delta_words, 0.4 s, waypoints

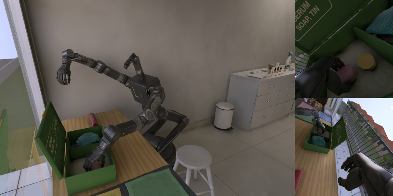R -605 345 1274, 0 100 0, -10 0 -100, 28, tips 15 26 124, 21 68 126, 4 68 125, -13 69 122, -28 71 109. L -291 687 768, 0 100 0, 93 0 38, 50, tips 14 -14 124, 20 -79 125, 4 -80 125, -12 -79 121, -28 -76 109. Base. Camera 1419, -1 35 94, 100 1 0

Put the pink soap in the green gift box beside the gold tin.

R right 0 open 1t500500500i500500500m500500500r500500500l500500500 L right 1 down 6 near 1 tipaway 0 close 15t500485498i500510499m500504499r500502500l500500500 B500500500
